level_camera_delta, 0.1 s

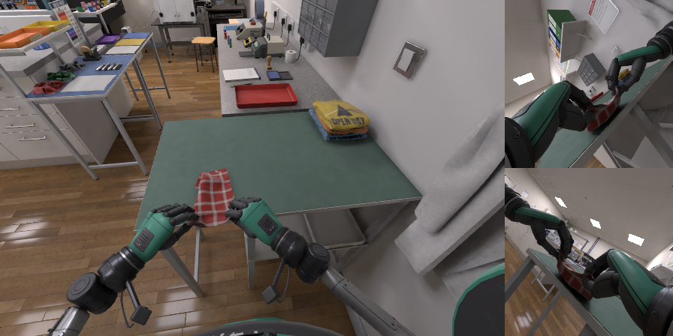R -52 471 275, -61 60 52, -46 -80 38, 0, tips 16 43 123, 22 55 125, 4 53 124, -13 49 122, -28 51 109. L -151 467 259, 48 59 65, -35 81 -48, 0, tips 15 -42 122, 20 -57 124, 4 -57 124, -13 -53 122, -28 -55 109. Base. Head -8 45. Camera 1423, 0 72 69, 100 0 0

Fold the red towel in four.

R502488505495498495500t503523489i497485494m501495498r500500500l500500500 L499488509495502504500t503479490i500513495m500507497r500500500l500499500 B500500500
